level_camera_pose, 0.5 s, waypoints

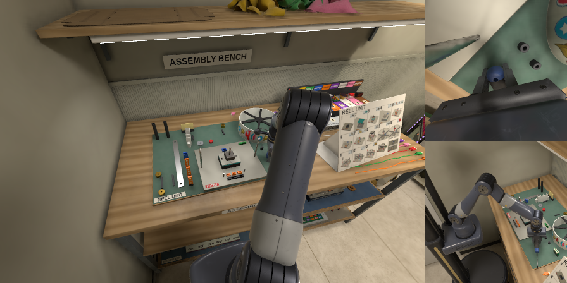R 284 664 569, 1 100 0, 19 0 98, 31. Base. Camera 688, 0 70 72, 100 0 0
R571666392501600500519500598031 B500500500

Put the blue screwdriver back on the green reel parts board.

R571666392500600501519499598044
